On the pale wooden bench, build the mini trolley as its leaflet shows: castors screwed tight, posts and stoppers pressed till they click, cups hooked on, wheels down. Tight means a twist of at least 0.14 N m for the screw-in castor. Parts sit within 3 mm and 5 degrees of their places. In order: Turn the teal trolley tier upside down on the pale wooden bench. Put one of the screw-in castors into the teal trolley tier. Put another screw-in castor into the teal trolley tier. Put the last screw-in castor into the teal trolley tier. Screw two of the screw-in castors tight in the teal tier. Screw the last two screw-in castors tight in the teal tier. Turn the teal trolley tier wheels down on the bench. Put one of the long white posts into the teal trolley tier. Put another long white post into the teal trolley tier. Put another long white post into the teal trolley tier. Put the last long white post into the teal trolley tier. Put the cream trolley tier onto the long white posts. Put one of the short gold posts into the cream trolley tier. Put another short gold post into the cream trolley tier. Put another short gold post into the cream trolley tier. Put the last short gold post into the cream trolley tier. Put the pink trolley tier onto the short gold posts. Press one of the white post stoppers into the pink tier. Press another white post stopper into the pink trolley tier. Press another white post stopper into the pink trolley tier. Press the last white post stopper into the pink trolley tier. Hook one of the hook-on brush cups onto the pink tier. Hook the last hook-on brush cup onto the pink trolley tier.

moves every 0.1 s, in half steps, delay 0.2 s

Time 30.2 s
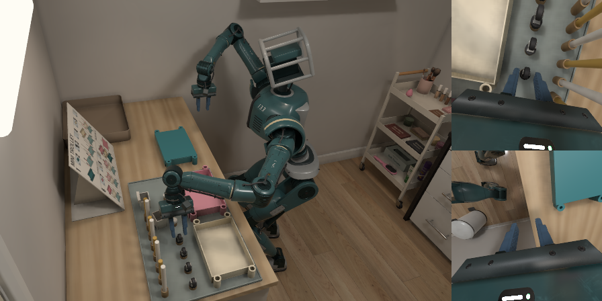C538 R486730623500600500406500466036e518656688 L474752449513592463406500467031e541712466

L500516500
hold
hold
hold
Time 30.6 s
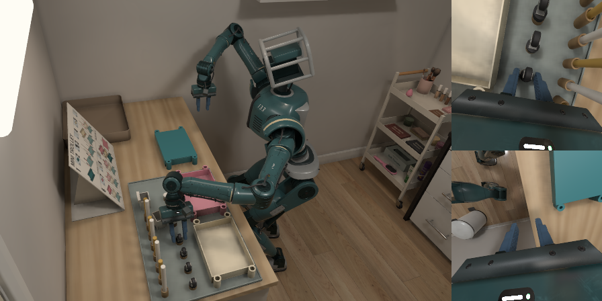C538 R486730623500600500406500466036e518656688 L474758449513592463406500467031e542713466

L500500500500500500469
hold
hold
hold
hold
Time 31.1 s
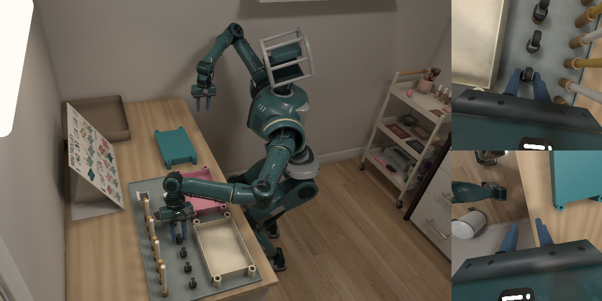C538 R486730623500600500406500466036e518656688 L474758449513592463406500467026e542713466

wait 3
L500492500
L500480500
L499464502
L499452506500504500500
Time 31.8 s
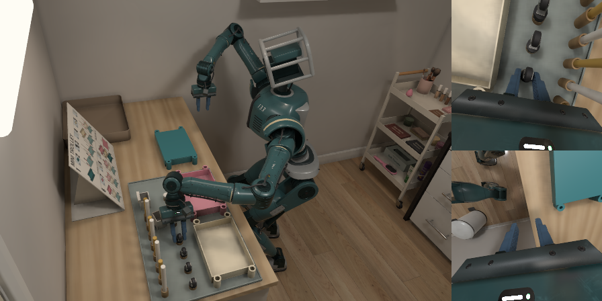C538 R486730623500600500406500466036e518656688 L474758449513592463406500467025e542713466

L495448520500510500500
L490450539500518500500
L481462566500528500500
L475474588500538500500
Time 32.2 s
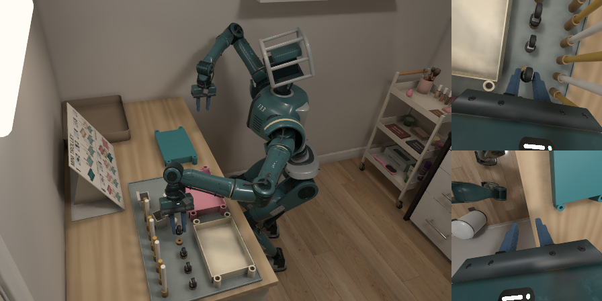C538 R486730623500600500406500466036e518656688 L474748452511592463404500471025e541711466

L471486601500546500500
L470490608500548500500
L468492611500548500500e465494516
L469490614500548500500e462484519
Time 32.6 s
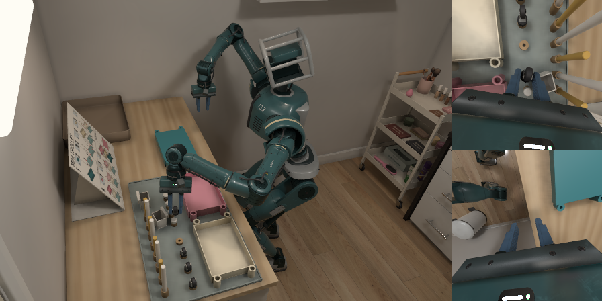C538 R486730623500600500406500466036e518656688 L468743470500592461400500499025e538710467

L469490614500550500500e461482521
L469490614502550501500e456486526
Re500500500 L469490614502550501500e456478530
L470490612500548500500e456480532
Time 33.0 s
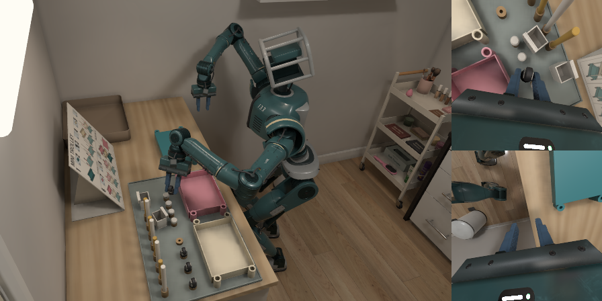C538 R486730623500600500406500466036e518656688 L462741493486592463406500534025e530708471

L471490610500548500500e453484537
L472494613500548500500
L473494611500548500500
L473496611500548500500
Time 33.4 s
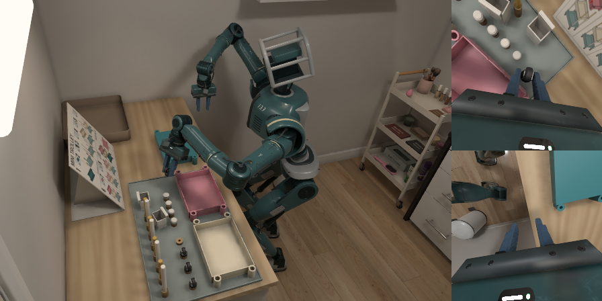C538 R486730623500600500406500466036e518656688 L455739516475592470423500564025e521705478

L471500610502548501500
L472502613502546501500
L472502613502548501500
L474502614499548502500
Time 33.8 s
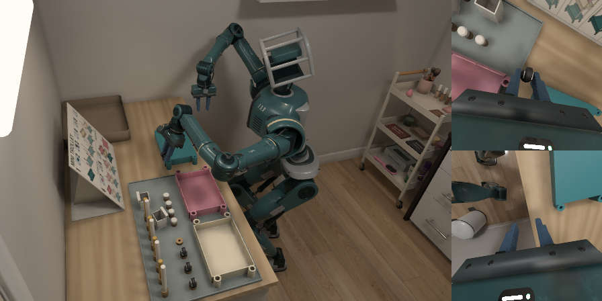C538 R486730623500600500406500466036e518656688 L449739540466592481450500587025e510704488

L473504616499548502500
L474504618500550500500
L474504617502550501500
L475502615502548501500
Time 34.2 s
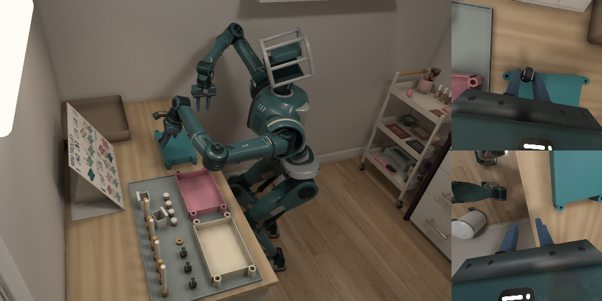C538 R486730623500600500406500466036e518656688 L444739564462592493482500598025e501704502

L475502615501548503500
L474504614501548503500
L475508606501546503500
L480514597502542501500
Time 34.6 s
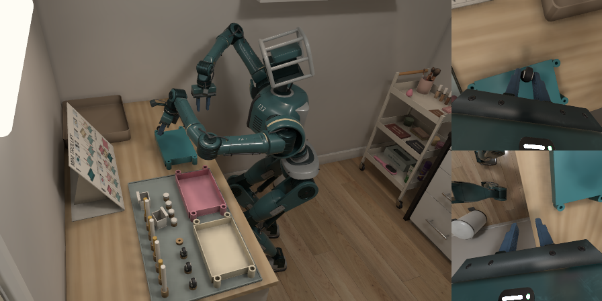C538 R486730623500600500406500466036e518656688 L438740588462592507518500598025e495704517

L486520571500530500500
L490526548500520500500
L493524523501510503500
L497520507502504501500
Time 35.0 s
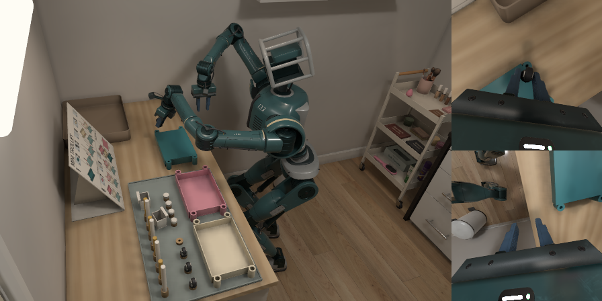C538 R486730624500600500406500466036e518656688 L435743606465592516543500590025e493705533

L498510499
hold
L500500500
hold
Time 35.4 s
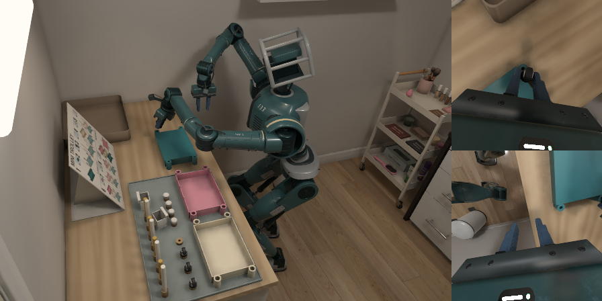C538 R486730623500600500406500466036e518656688 L434747608465592518546500589025e492708535

hold
L494504499
L487508498
L484512497498500499500
L486512497
L489508499
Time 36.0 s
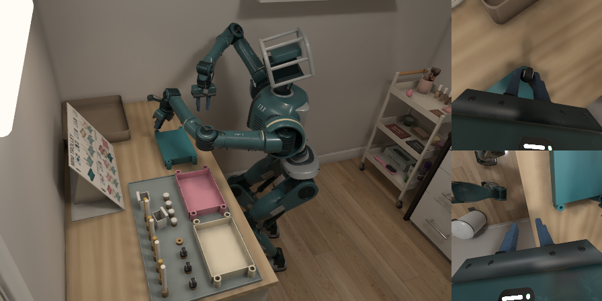C538 R486730623500600500406500466036e518656688 L432748607465592518546500589025e492708535

L496506500
L500508500
L500510500
L500510500
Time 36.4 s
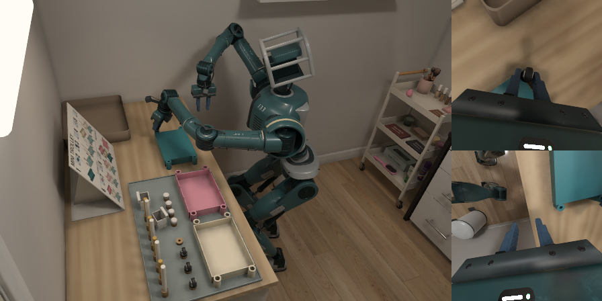C538 R486730623500600500406500466036e518656688 L431750607466592517546500589025e492708537

L500508500
L500506500
L500506500
hold
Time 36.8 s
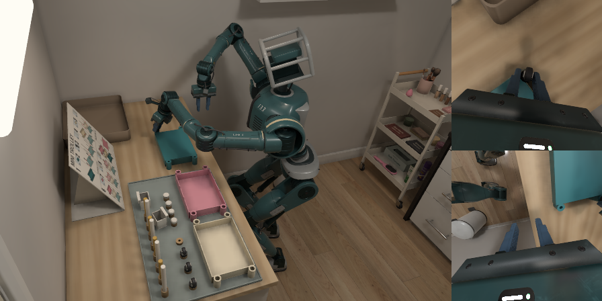C538 R486730623500600500406500466036e518656688 L430752607466592518546500589025e492710536

hold
L500502500499500502511
hold
L500500500500500500500
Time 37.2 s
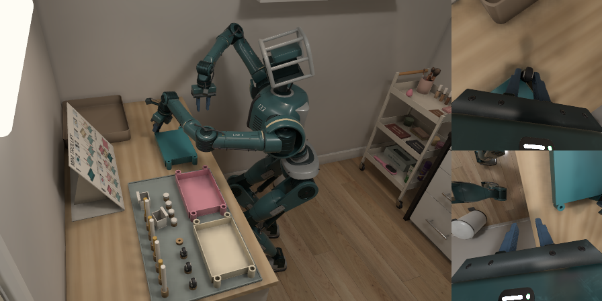C538 R486730623500600500406500466036e518656688 L430752607466592518546500589025e492710536

hold
hold
hold
L500490500
L500480500
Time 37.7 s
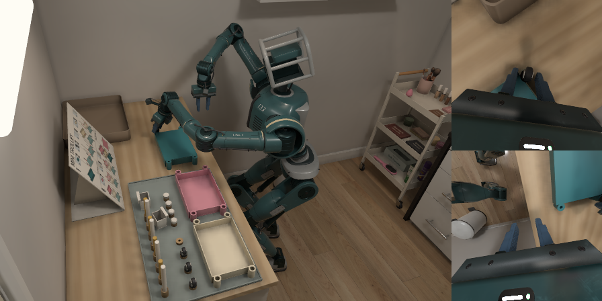C538 R486730623500600500406500466036e518656688 L431752607465592517546500589036e492710536

L500462500
L502448496
L506442483500494500500
L509448462499486497500
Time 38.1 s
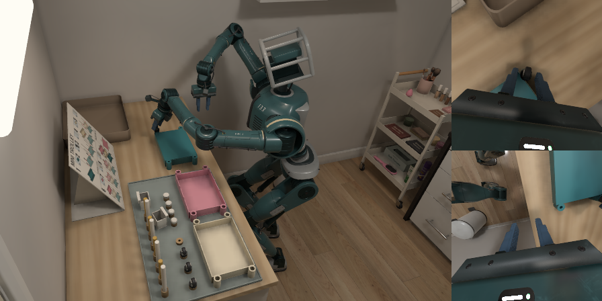C538 R486730623500600500406500466036e518656688 L431747607465592517546500589036e492708537

L516462435500474496500
L522478409499464493500
L527492389499458493500
L531500377498454490500
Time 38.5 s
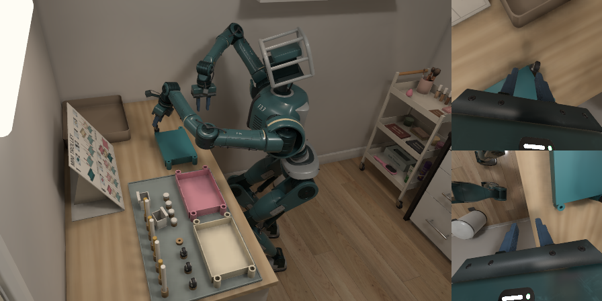C538 R486730624500600500406500466036e518656688 L433737597465593513533500594036e493702531

L533504372498450490500
L534506370498450490500
L536506371501450489500
L536506371501450489500
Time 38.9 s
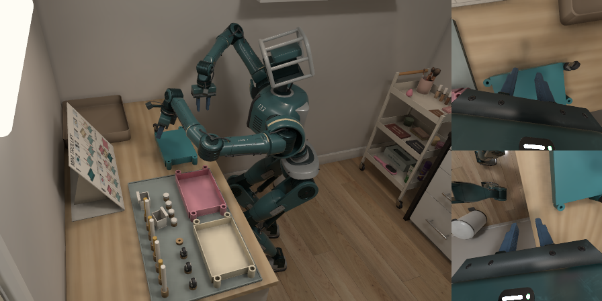C538 R486730623500600500406500466036e518656688 L440737572468595501500500600036e497702513

L536504371503450490500
L535504373503450490500
L535504373503450490500
L535504373503450490500
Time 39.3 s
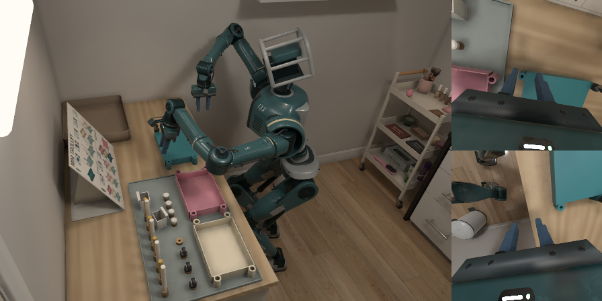C538 R486730624500600500406500466036e518656688 L447737546475597492466499594036e505703496

L536504375503450493500e563500435
L536504375505450494500
L534502374505450494500
L534504376508450493500
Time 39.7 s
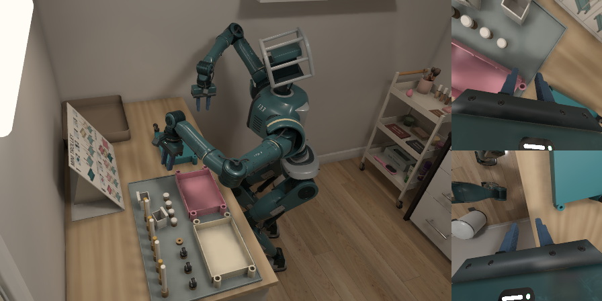C538 R486730623500600500406500466036e518656688 L455738520484598487435499576036e517705481

L535502377507450495500
L535502377506452496500
L535502377506452496500
L534504379507452495500
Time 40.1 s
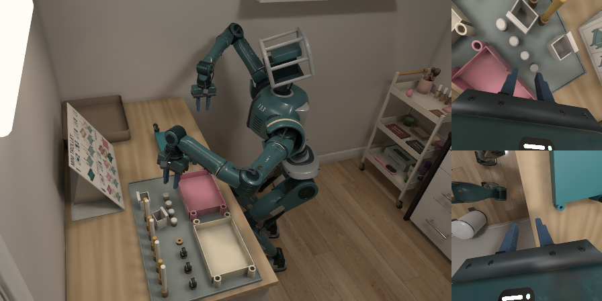C538 R486730623500600500406500466036e518656688 L462739494492599489412499548036e530705471

L534504379508452497500
L534502379507450499500
L534502379507450499500
L532504380507452499500
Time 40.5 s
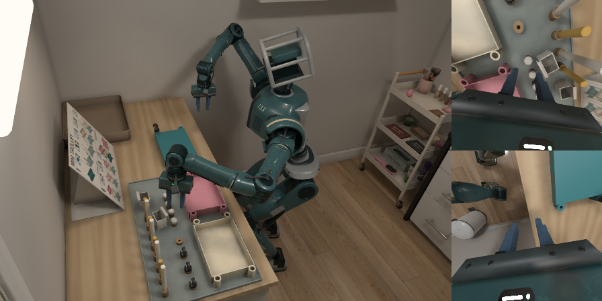C538 R486730623500600500406500466036e518656688 L470739469498600493401499514036e541706466

L530508388506456501500
L527512400506460501500
L522520424504468500500
L515526447502478501500
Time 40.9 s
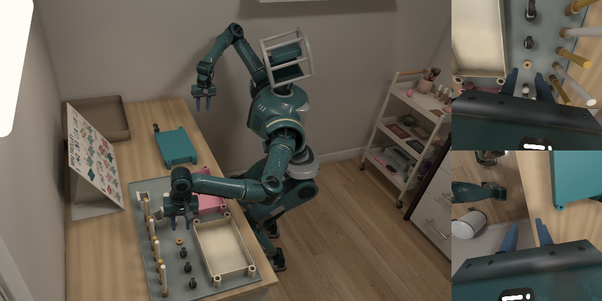C538 R486730623500600500406500466036e518656688 L476740445500600498402499481036e546706464

L506526474500490500500
L501520489
L498510499
hold
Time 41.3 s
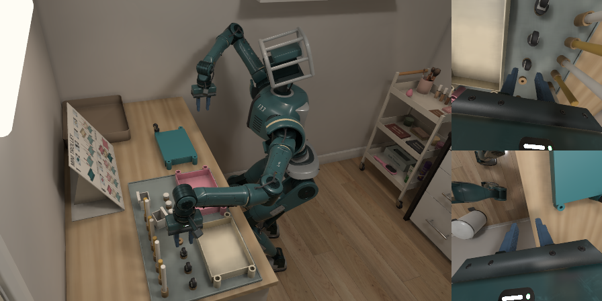C538 R486730623500600500406500466036e518656688 L479745435500600501405500467036e547707464

hold
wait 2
L500510500500498500495
L501522503
L501536503
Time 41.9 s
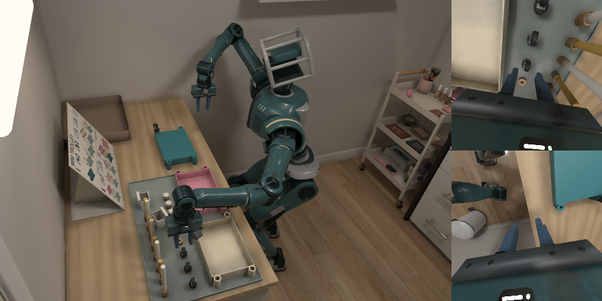C538 R486730623500600500406500466036e518656688 L479746435500600500405500468036e547707464

L499544502
L500546500
L500538500
L500526500
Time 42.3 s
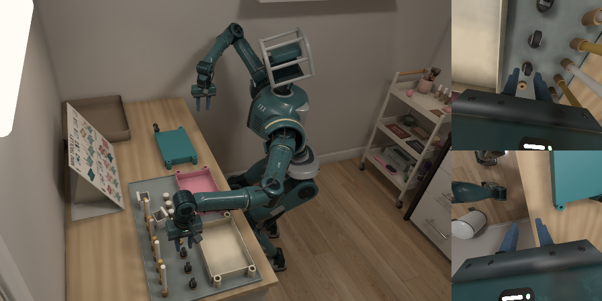C538 R486730623500600500406500466036e518656688 L479753436500600500406500467031e548709463

L500516500e505496498
hold
hold
hold
